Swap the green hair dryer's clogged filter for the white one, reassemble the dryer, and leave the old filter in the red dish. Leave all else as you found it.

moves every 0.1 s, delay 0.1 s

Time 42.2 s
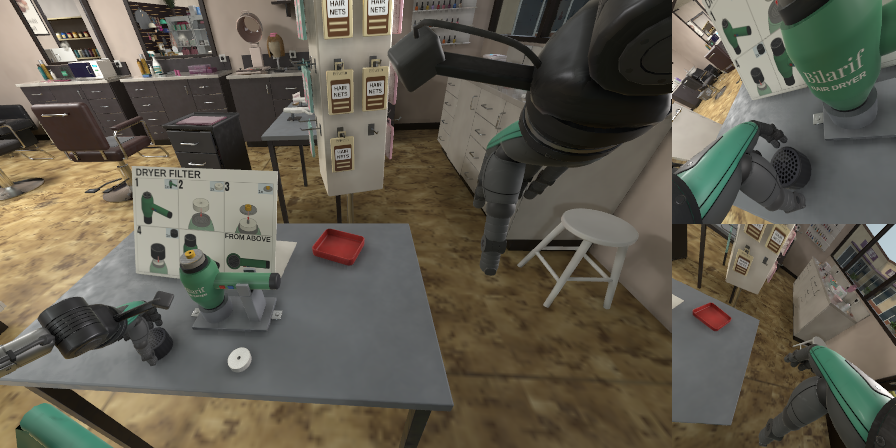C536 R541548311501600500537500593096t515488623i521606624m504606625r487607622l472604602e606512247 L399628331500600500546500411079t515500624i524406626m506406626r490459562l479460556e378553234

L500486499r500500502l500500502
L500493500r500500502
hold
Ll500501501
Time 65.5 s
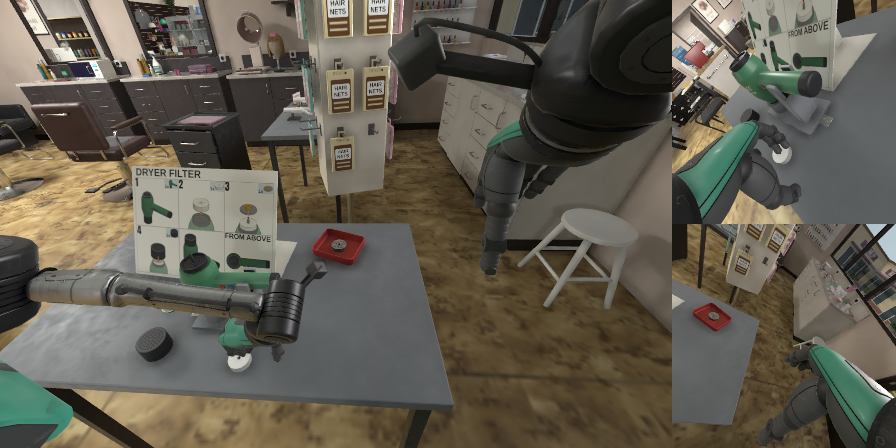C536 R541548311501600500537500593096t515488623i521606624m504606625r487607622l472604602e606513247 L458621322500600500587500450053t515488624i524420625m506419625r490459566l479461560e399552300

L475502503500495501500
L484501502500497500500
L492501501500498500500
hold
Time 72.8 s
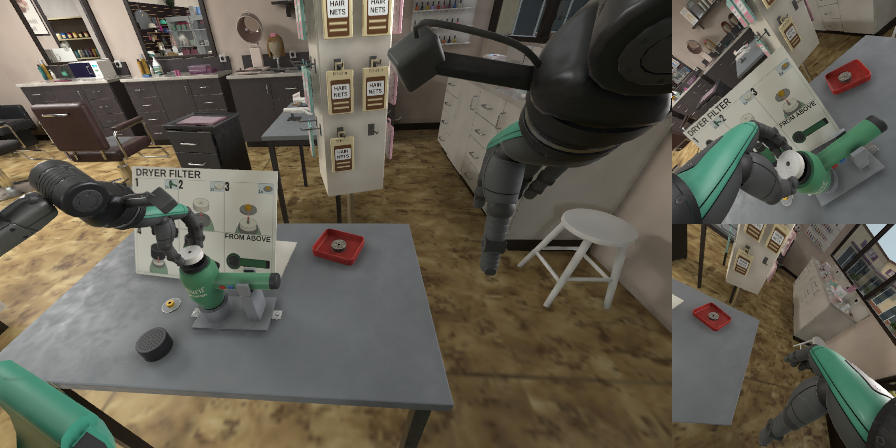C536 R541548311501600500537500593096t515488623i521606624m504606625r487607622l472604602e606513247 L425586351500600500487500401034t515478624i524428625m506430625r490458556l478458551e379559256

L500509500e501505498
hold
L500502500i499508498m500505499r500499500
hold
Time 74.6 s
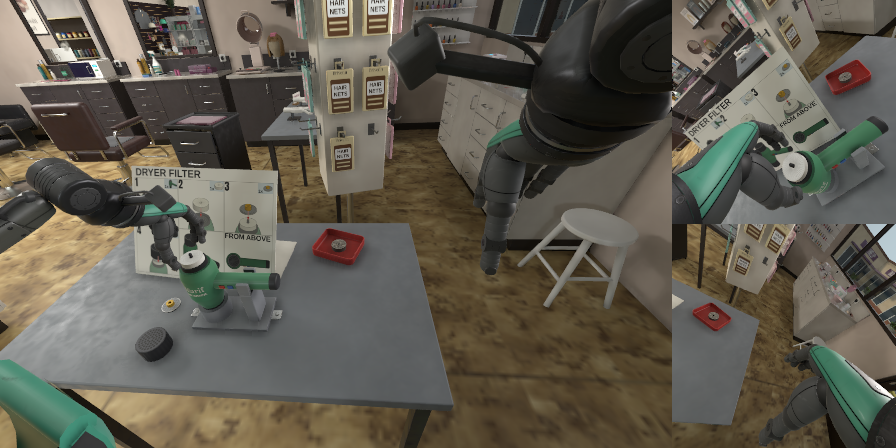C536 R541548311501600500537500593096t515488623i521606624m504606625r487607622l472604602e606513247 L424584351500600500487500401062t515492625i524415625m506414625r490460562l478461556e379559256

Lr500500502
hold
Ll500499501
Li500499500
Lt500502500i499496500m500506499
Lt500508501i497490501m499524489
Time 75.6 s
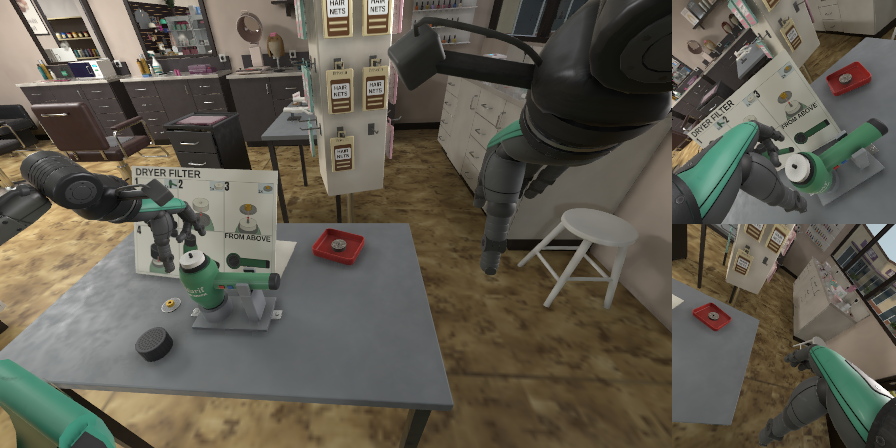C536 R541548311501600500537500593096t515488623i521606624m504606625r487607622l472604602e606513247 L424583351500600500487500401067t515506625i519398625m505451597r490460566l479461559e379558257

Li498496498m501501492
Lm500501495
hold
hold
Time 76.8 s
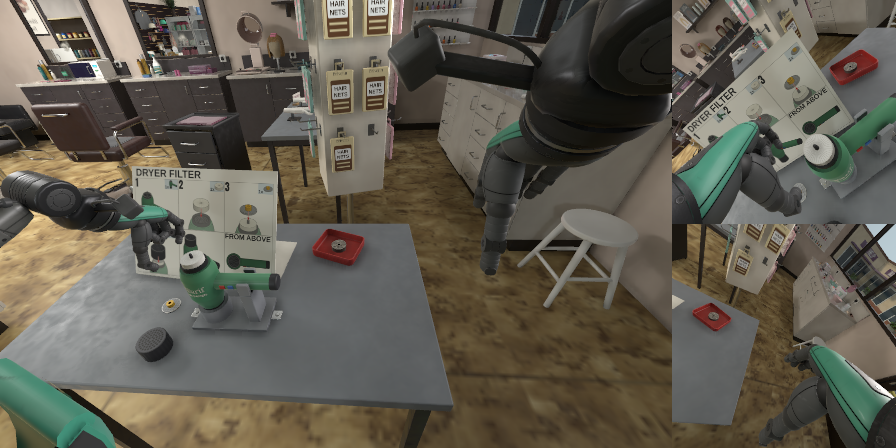C536 R541548311501600500537499593096t515488623i521606624m504606625r487607622l472604602e606513247 L410591355501600500481500402038t515491618i515420614m506456574r490460566l479461559e379561253

L475546505501504500500t501489491i501510497e501504493
L475546505501504500500t501489497i501505500e501504497
L476545505500503501500t501489499i500505500e502505501
L478541504500503501500t500496500i500501499
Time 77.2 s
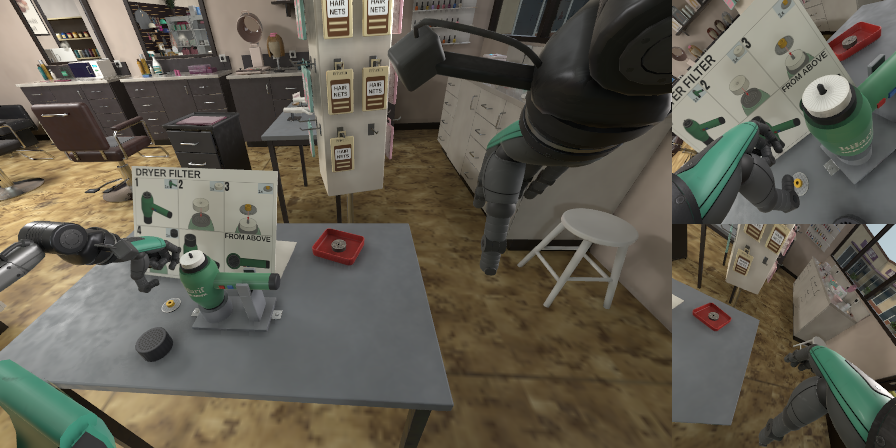C536 R541548311501600500537500593096t515488623i521606624m504606625r487607622l472604602e606513247 L400612357501600500475500403019t516477606i517430608m506456574r490460566l479461559e380564251

L481535504501503500500t500503500i501503499m500500499r500500499
L487528502i501502500m500500501r500500501
L494521501t500499500i500503501m500500501
L498514500r500500501e501503502
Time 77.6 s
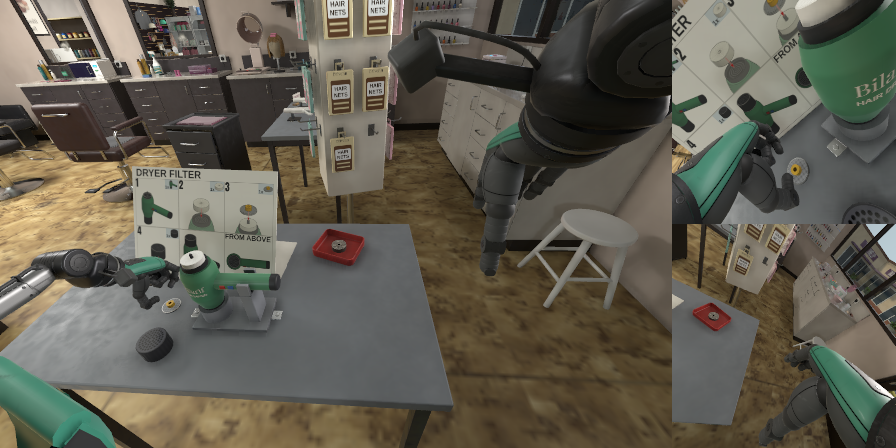C536 R541548311501600500537500593096t515488623i521606624m504606625r487607622l472604602e606513247 L393626359501600500471500404018t517478606i518433607m506456574r490460566l479461559e380565253

L499509500t501496500e501503501
L500504500t500499499i500502499e501503500
Lt501497499i501505498m500500498r500500498l500500499
Lt500499500i500501499m500500499r500500499l500500501
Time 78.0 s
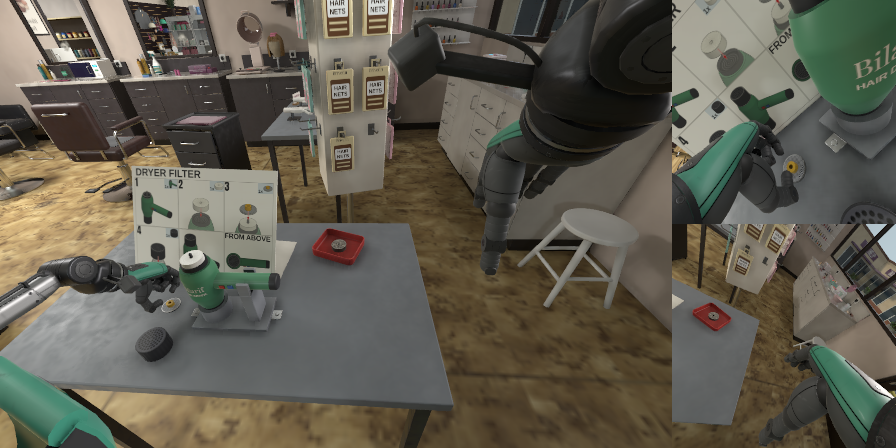C536 R541548311501600500537500593096t515488623i521606624m504606625r487607622l472604602e606513247 L393629359500600500471500404013t517474606i517435608m506457575r490460566l479461559e381566254

Lt500498500i500502499l501500500
Lt500499501i499498501m500500501r500500501l500500501
Li500498501
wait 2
L499508500
L499516500500501501500
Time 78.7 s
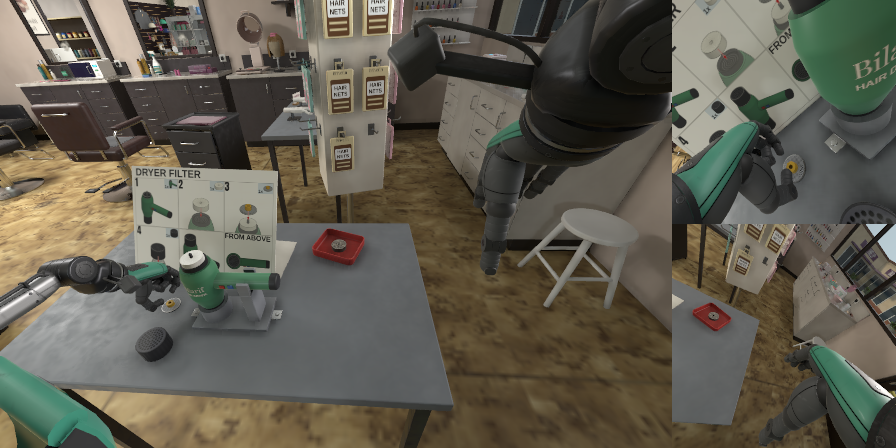C536 R541548311501600500537500593096t515488623i521606624m504606625r487607622l472604602e606513247 L393629359500600500472500404011t517471607i518434608m506457574r490460566l478461560e381566254

L499516500
L499513500500500500500
hold
L500502500
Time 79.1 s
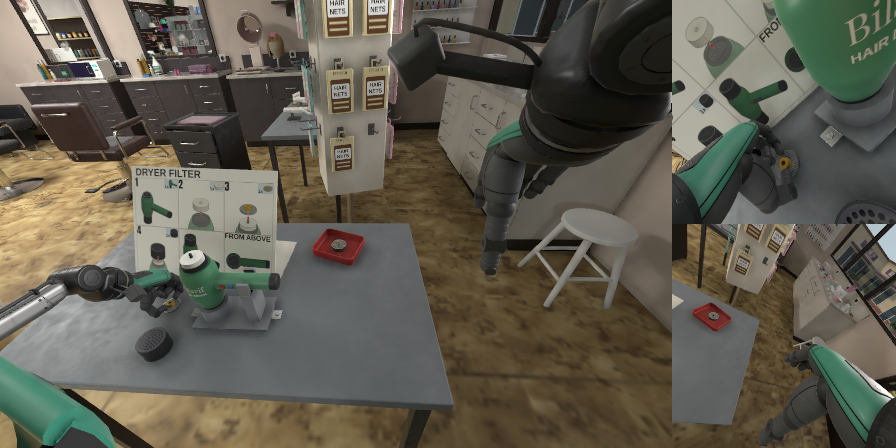C536 R541548311501600500537500593096t515488623i521606624m504606625r487607622l472604602e606513247 L392636359500600500471500404011t517471607i518435607m506457574r490460566l478461560e381566255

hold
hold
Lt500495500i500505501
hold
L500501499
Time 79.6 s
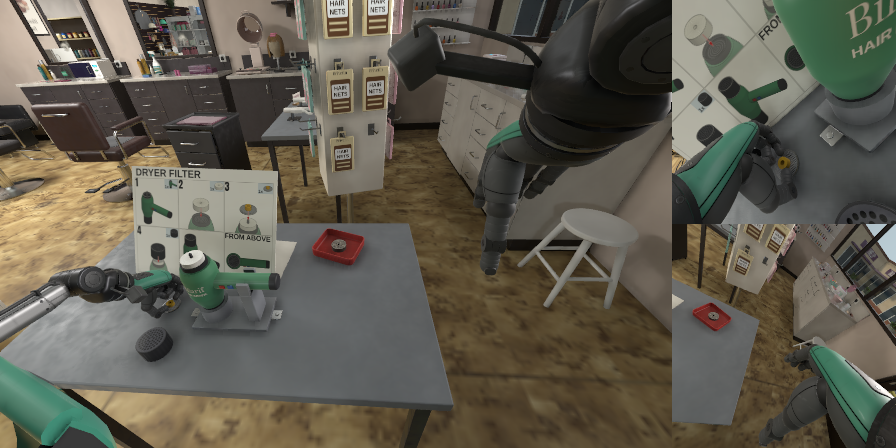C536 R541548311501600500537500593096t515488623i521606624m504606625r487607622l472604602e606513247 L392636359500600500471500404008t517469607i518437608m506457574r490460566l478461560e381566256

Lt500502499i500505500
Lt500502499i500501500
Lt501499498i501503498m500500499r500500499l501500499
Lt501496498i501503498m500500497r500500497l501500497
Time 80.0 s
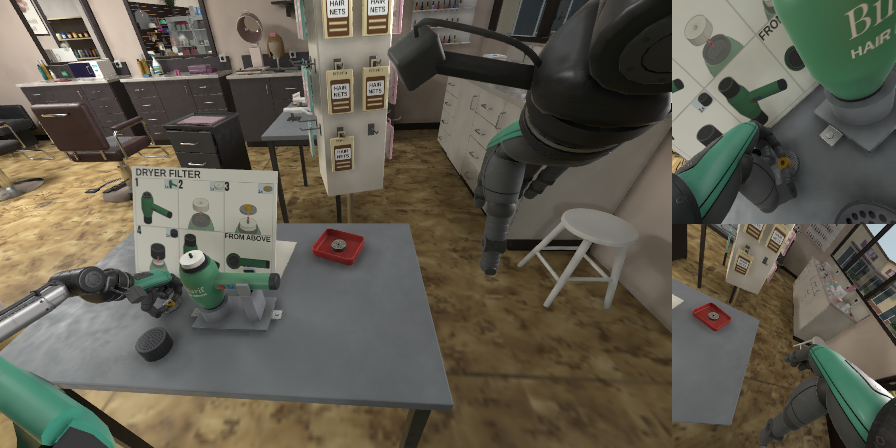C536 R541548311501600500537500593096t515488623i521606624m504606625r487607622l472604602e606513247 L392636359500600500471500404006t517470606i518440608m506457574r490460566l478461560e381566255

hold
L500495500t500496499i500504499m500500497r500500497l501500497
L500486500m500500497r500500497l501500497e500500497
L502476500i501505498m500500497e499498495
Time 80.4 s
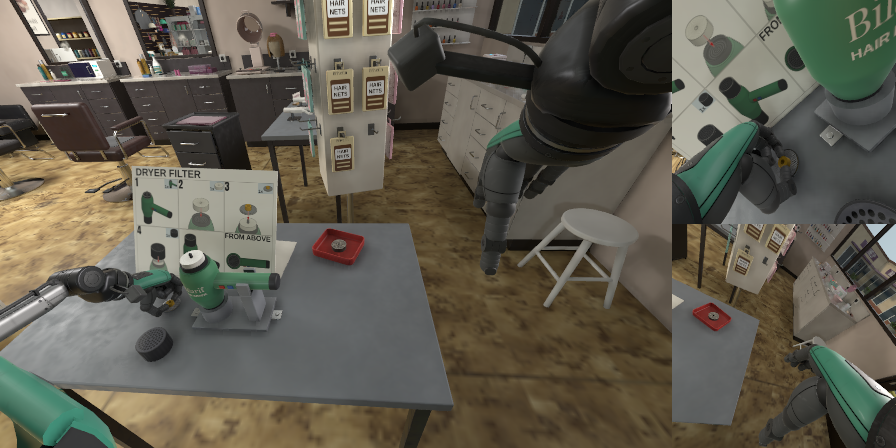C536 R541548311501600500537500593096t515488623i521606624m504606625r487607622l472604602e606513247 L392635359500600500471500404004t518467606i518441607m506457570r490460563l479461556e381566255

L505469499500499500500m500500497r500500497l500500498e498496494
L509463498500498500500m500500497r500500497l500500498e497495494
L513455498500497500500e497494494
L514450498499497500500m500500497r500499498l500499498e498495496
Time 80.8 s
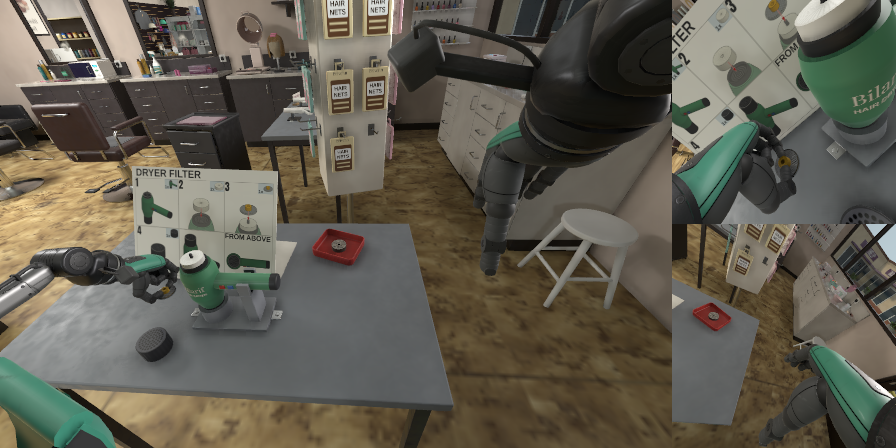C536 R541548311501600500537500593096t515488623i521606624m504606625r487607622l472604602e606513247 L395618358500600500474500404003t518467606i519440608m506457566r490460559l479461553e380564251

L514447498499497500500e498494499
L515448498500497499500e498494502
L515448498500497500500i500506498m500499498r500499499l500499499e498494505
L515448497499497500500e498492509
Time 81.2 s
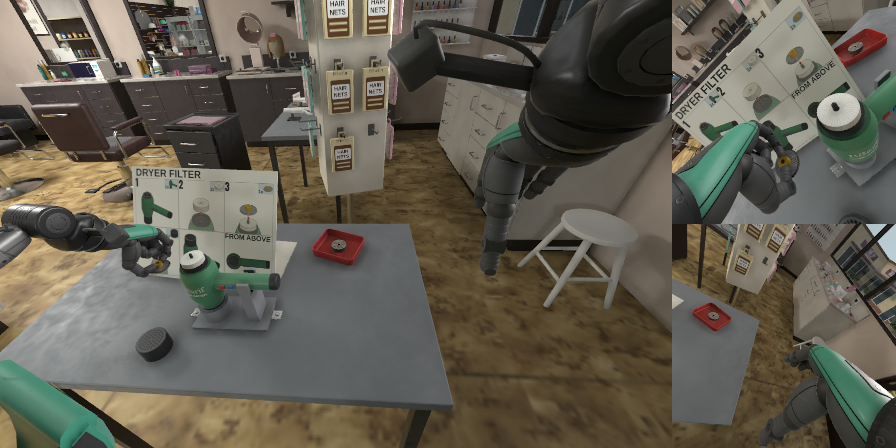C536 R541548311501600500538500593096t515488623i521606624m504606625r487607622l472604602e606513247 L401599357500600500478500402003t518467606i519440608m506457564r490459558l479460552e379563251

L516449497499496500500e498491511
L523458495500496500500i501505497m500499500r499499499l500499499e499491512
L535473492500497500500e499492510
L540491491499498499500e499494507
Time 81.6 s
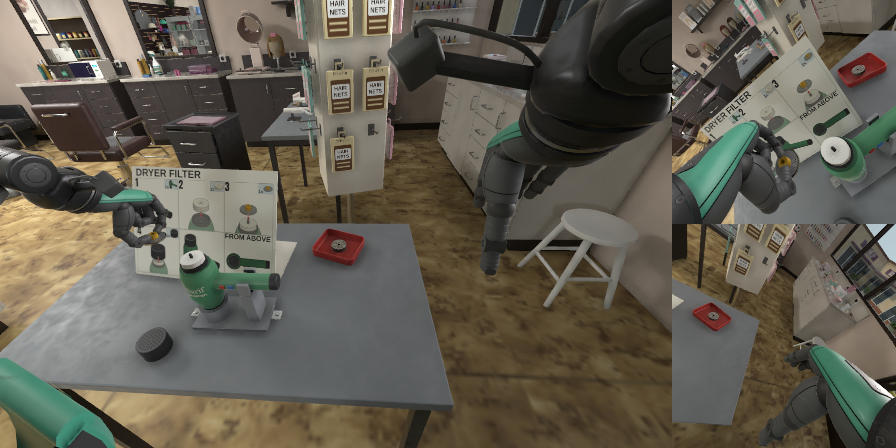C536 R541548311501600500537500593096t515488623i521606624m504606625r487607622l472604602e606513247 L410579355499600500484500401004t518467606i518441608m506455563r490458557l478458551e379559255

L535506492499498499500e500497505
L526513494500498500500
L516513496
L508508497
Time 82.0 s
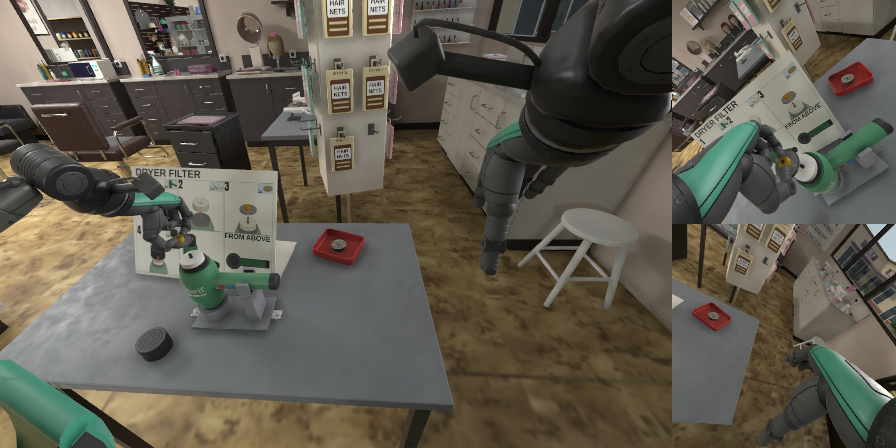C536 R541548311501600500537500593096t515488623i521606624m504606625r487607622l472604602e606513247 L423581352499600500487500401004t518467606i518441608m506455563r490458556l478458551e378558257

L503504499
hold
hold
hold
hold
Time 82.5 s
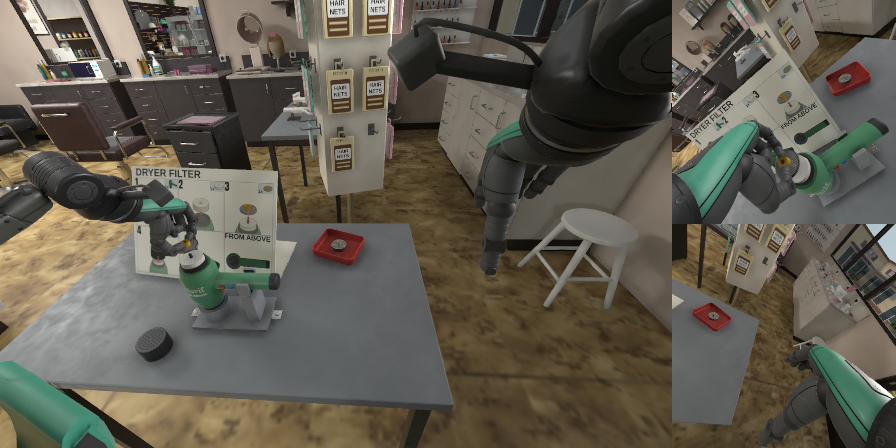C536 R541548311501600500537500593096t515488623i521606624m504606625r487607622l472604602e606513247 L424583351500600500487500401004t518467606i518441608m506455563r490458556l478458551e378557257

L500505500
L499511500
L499513500
L500511500
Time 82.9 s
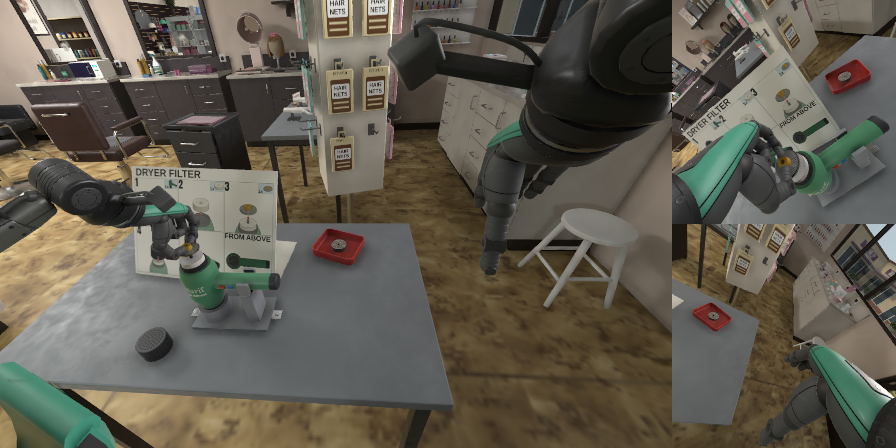C536 R541548311501600500537500593096t515488623i521606624m504606625r487607622l472604602e606513247 L424586351500600500487500401004t518467606i518441608m506455563r490458556l478458551e378557256

L500509500500499500500
L500507500
L500504500
hold
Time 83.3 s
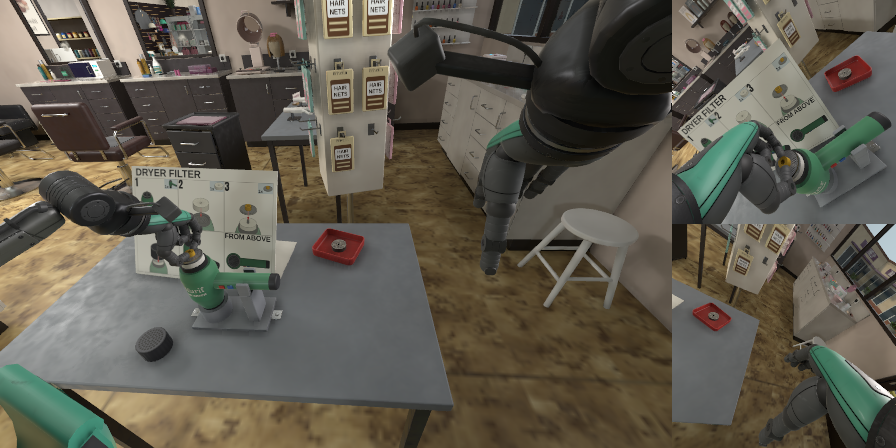C536 R541548311501600500537500593096t515488623i521606624m504606625r487607622l472604602e606513247 L424590352500600500487500401004t518467606i518441608m506455563r490458556l478458551e378557255

hold
Lt499499500i500503499
L500499500t499500500i500501500
Lt500501500i500499500
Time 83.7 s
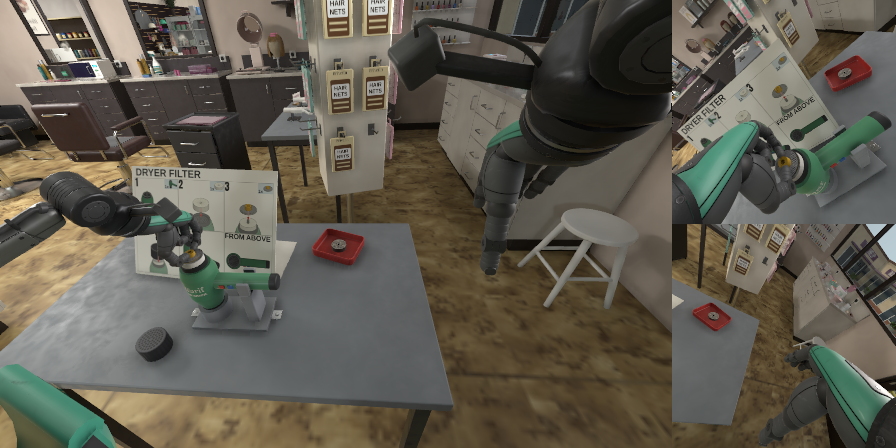C536 R541548311501600500537500593096t515488623i521606624m504606625r487607622l472604602e606513247 L424590352500600500487500401005t518468607i518441608m506455563r490458556l478458551e378557255

Lt501502500i500498500
Lt501503499i500498499
L500499500t500503500i500497500
Lt499503500i499497500m500500501
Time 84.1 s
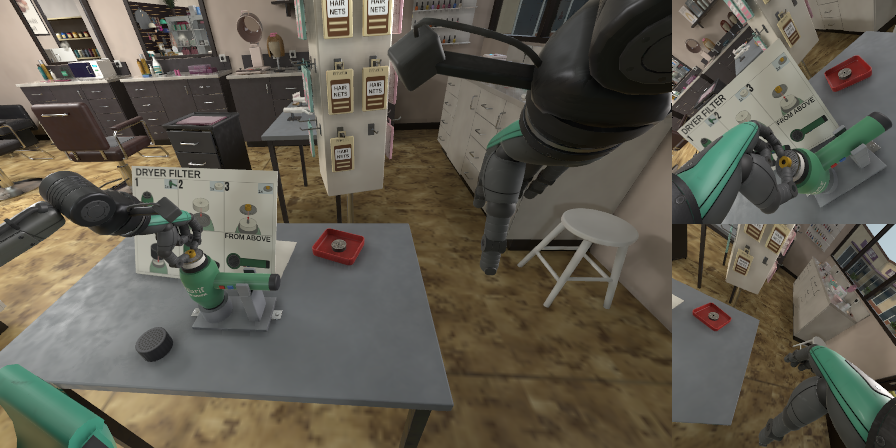C536 R541548311501600500537500593096t515488623i521606624m504606625r487607622l472604602e606513247 L424590352500600500487500401008t519470606i518438608m506455563r490458556l478458551e378557255

L500497499t499501500i499497500m500501505r500502503l500501501e501504500
L499491499m500502507r500502506l501502505
L497484500t500499500i500499500m500502508r500501505l500502504
L487481501500496500500m500500506r500500503l501502506
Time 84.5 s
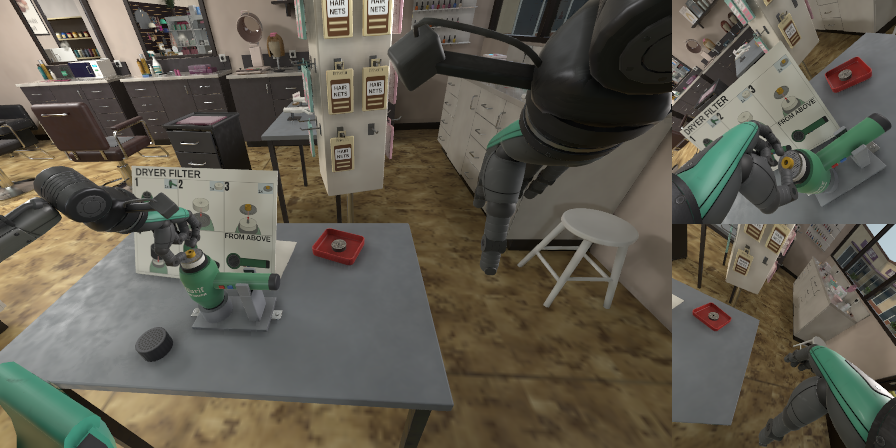C536 R541548311501600500537500593096t515488623i521606624m504606625r487607622l472604602e606513247 L424586351500600500487500401011t518472606i517435608m506457570r490460561l478460555e378558256

L475483500500492500500r500500502
L465495494500488500500r500500502l501500504e502510486
L462509488500484500500m500500501r500500502l500500502e503515477
L470525483500483500500m500500501r500500502e504515472
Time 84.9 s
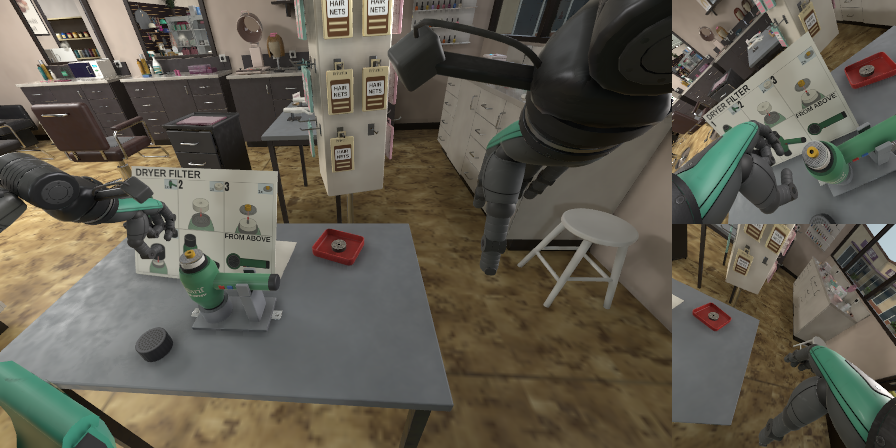C536 R541548311501600500537500593096t515488623i521606624m504606625r487607622l472604602e606513247 L412583350500600500501500400010t518471606i518435608m506456573r490460563l479461559e379560253

L480537479499484501500r500500502e505514470
L487542477499485501500r500500502e506512468
L490542478500486501500
L490542478500487500500e502494473
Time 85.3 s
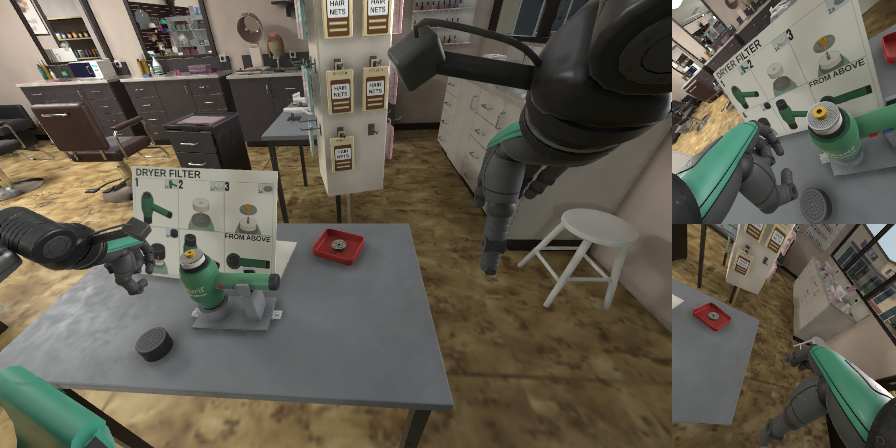C536 R541548311501600500537500593096t515488623i521606624m504606625r487607622l472604602e606513247 L404599341500600500525500403010t518471606i518435608m506456574r490460566l478461559e381566240

L491540478500488500500e498482478
L492534481500489500500e495476485
L493526485500491500500e495477494
L495519490500494500500e496484496
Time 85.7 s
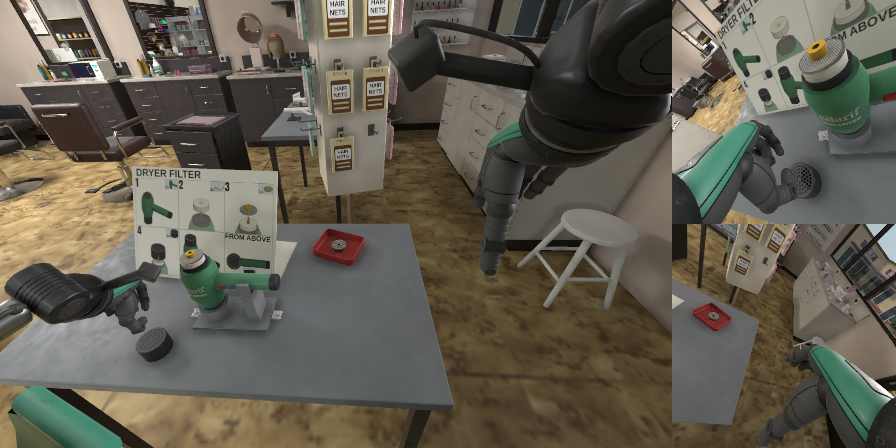C536 R541548311501600500537500593096t515488623i521606624m504606625r487607622l472604602e606513247 L400615333500600500541500409010t518471606i518435608m506456574r490460566l478461559e381560231

L497512494500496500500e498492498
L499506497e499497499
hold
hold
